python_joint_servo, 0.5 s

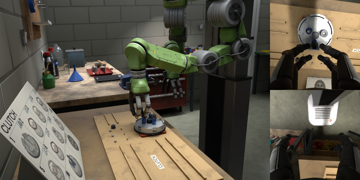R joints -48 -55 25 144 116 152 75, 149 -121 56, 0 0 -100, 0 100 0, 126, tips 18 -74 147, 18 74 147, -18 74 147, -18 -74 147. L joints -2 -23 87 45 55 -141 -34, 480 181 95, 0 0 -100, 2 100 0, 24, tips 18 20 146, 18 -21 146, -18 -15 145, -18 16 145. Torso joints 730. Base. Camera 820 993 430, -36 -90 -26, -92 38 -4
right.servo_j([-0.843, -0.952, 0.430, 2.519, 2.029, 2.659, 1.302])
right.gripper.move(0.126)
right.move_thumb(0.018, -0.074, 0.147)
right.move_index(0.018, 0.074, 0.147)
right.move_middle(-0.018, 0.074, 0.147)
right.move_ring(-0.018, -0.074, 0.147)
left.servo_j([-0.042, -0.408, 1.523, 0.793, 0.954, -2.464, -0.589])
left.gripper.move(0.024)
left.move_thumb(0.018, 0.020, 0.146)
left.move_index(0.018, -0.021, 0.146)
left.move_middle(-0.018, -0.015, 0.145)
left.move_ring(-0.018, 0.016, 0.145)
torso.move(0.730)
base.move(0.000, 0.000, 0.000)

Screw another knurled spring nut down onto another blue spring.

right.servo_j([-0.843, -0.954, 0.433, 2.519, 2.027, 2.660, 1.299])
left.servo_j([-0.001, -0.460, 1.542, 0.832, 0.968, -2.479, 0.518])
left.gripper.move(0.001)
left.move_thumb(0.018, 0.012, 0.147)
left.move_index(0.018, -0.012, 0.147)
left.move_middle(-0.018, -0.012, 0.147)
left.move_ring(-0.018, 0.012, 0.147)
